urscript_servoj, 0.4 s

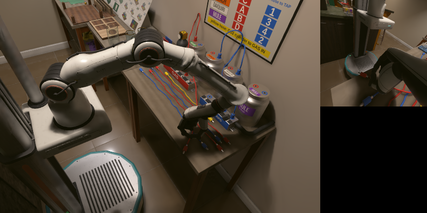R joints 28 60 67 -39 117 171, 492 -274 54, -27 -20 -94, -63 78 2, 0, tips 24 56 154, 27 74 157, 9 62 98, -14 58 87, -30 57 79. Torso joints 595. Base. Camera 69 -696 866, 36 59 -72, 87 -50 2
servoj([0.4836, 1.0489, 1.1684, -0.6837, 2.0411, 2.9797])
rq_move(255)
set_thumb([0.024, 0.056, 0.154])
set_index([0.027, 0.074, 0.157])
set_middle([0.009, 0.062, 0.098])
set_ring([-0.014, 0.058, 0.087])
set_little([-0.030, 0.057, 0.079])
set_torso([0.595])
set_base([0.000, 0.000, 0.0000])

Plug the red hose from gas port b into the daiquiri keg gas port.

servoj([0.4633, 1.0365, 1.2161, -0.7000, 1.9799, 2.9645])
set_thumb([0.024, 0.051, 0.154])
set_index([0.026, 0.081, 0.157])
set_middle([0.008, 0.062, 0.100])
set_ring([-0.015, 0.058, 0.089])
set_little([-0.029, 0.057, 0.080])
set_base([0.000, 0.000, 0.0001])
